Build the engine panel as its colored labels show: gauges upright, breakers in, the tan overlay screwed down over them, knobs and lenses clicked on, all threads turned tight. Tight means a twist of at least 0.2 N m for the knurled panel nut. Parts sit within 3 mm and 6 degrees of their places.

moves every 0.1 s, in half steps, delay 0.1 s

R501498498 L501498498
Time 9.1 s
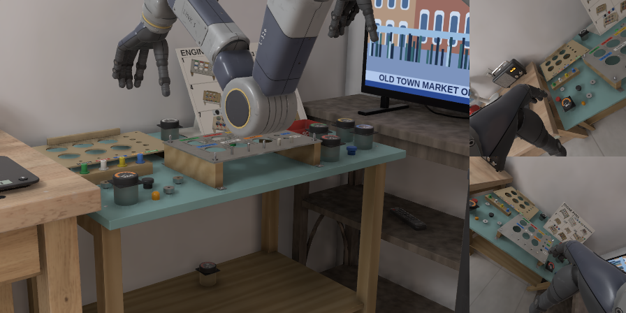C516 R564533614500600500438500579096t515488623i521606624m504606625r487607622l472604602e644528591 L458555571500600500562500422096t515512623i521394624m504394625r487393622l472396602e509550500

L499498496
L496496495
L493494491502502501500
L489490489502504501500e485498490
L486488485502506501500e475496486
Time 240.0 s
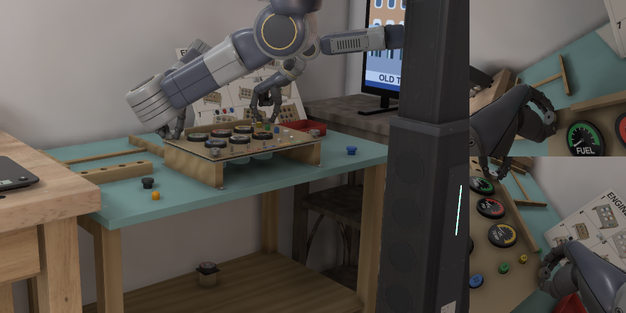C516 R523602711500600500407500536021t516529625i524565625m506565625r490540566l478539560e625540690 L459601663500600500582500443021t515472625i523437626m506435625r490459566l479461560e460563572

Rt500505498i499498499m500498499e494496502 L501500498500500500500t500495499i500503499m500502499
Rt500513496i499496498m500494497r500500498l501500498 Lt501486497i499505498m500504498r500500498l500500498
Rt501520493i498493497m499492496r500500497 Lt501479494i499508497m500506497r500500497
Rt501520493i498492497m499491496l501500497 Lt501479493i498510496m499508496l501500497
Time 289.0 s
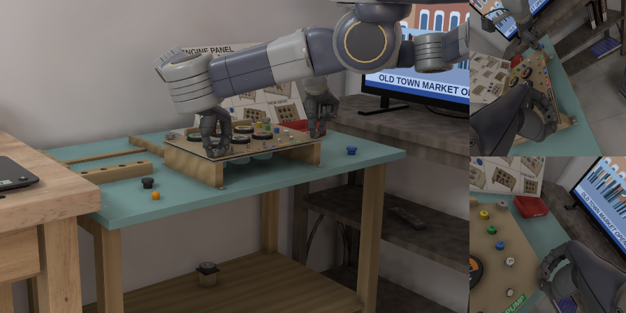C516 R553601671499600500551500586017t515529624i525561626m506560625r490543556l478541551e618548648 L489602622500600500425500434017t516470624i524439625m506437626r490457556l478458551e483547533

R500498494500588500500t501504499i499497499m500498499e426492471 L500498500498586501500t500496499i500502499m500502499
R501498496500568500500t501499500i500501500m500501500e449474481 L500498500498568501500t500501500i500499500m500499500
R499498496500536500500t500498500i500502500m500502500 L502498499498538501500t500503500i500498500m500498500
R499498496500504500500t500497500i500503500m500503500 L503498497498506501500t499504500i499498500m500497500
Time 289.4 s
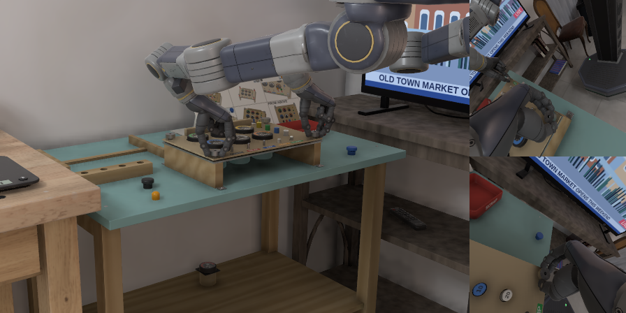C516 R553601670500600500590500543019t515528624i525562626m506561625r490543556l478541551e603545642 L489602623500600500401500487018t516470624i524437626m506436626r490457556l478458551e491542555

R501500496500470500500t500496500i500505500m500505500 L503498495500474500500t499504500i499496500m500495500r500500501
R501500498500442500500t500496500i500509499m500508499r500499502l501498503 L501498496500446500500t499505500i500493500m500495500r500501502l500501501e466514437
R503498497500418500500t500498500i499507499m500507500r500498506l501498505e560492529 L501498498500426500500t499503500i500495500r500502506l500502505
R504498499500404500500i499503499m500503500r500499504l500499504 L503498497500414500500r500501504l500501504
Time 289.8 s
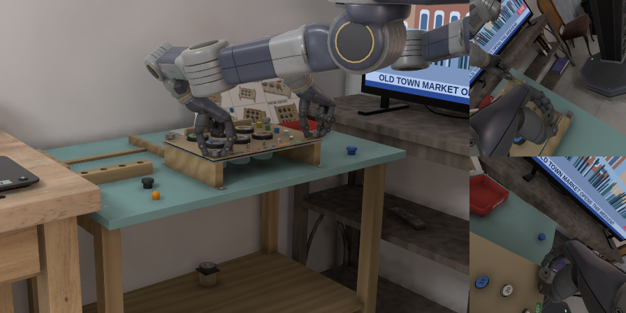C516 R553602670500600500587500549027t515524624i525566626m506566625r490543556l478541551e606545644 L488602623500600500401500483027t516475624i523434626m506432626r490457556l478459551e488543549

R504498499500400500500r500497504l500500502e583484529 L504498499500410500500r500501506l501501506e476520405
R502498499498400501500r500498504l500500502 L504498499500410500500r500501505
R502498499498402501500e588480519 L504498499500412500500m501500500l501501504e487496431
R501500498501406502500 L504498501502416499500r500500502l500500502
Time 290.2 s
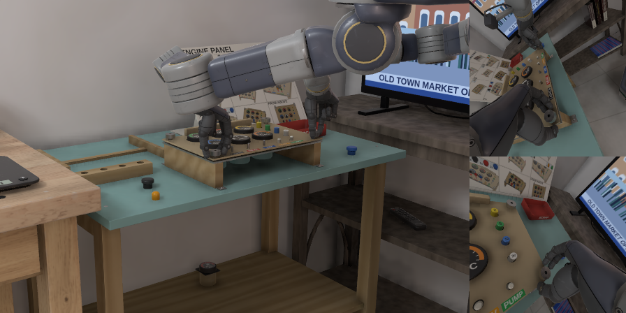C516 R553601670500600500523500597033t515523624i524571625m506571625r490539562l478539556e624542651 L488602622499600499439499421032t515477624i523430626m506430626r490460564l479461557e482547528

R502498499501412502500r500501502l500500502e583482506 L502498501502422499500r500500501
R502498499500418500500 L504498499502426499500e495486483
R502498499500422500500 L504498499500428500500e502512493
R502498499498422501500l501500501e557478497 L500498500500428500500
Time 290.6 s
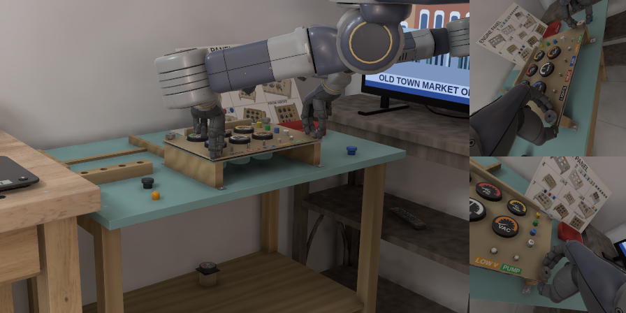C516 R553601670501600500456500590033t515523624i524571625m506570625r490540565l478539558e643537653 L489602622500600500494500400032t515477624i523430626m507430626r490460566l478461559e480543519

R502500499498422501500e539468498 L500498500500428500500
R501498502499428502500 L500498500500434500500
R501498502499434502500 L500500500500440500500
R501498502501438502500 L499500498500442500500
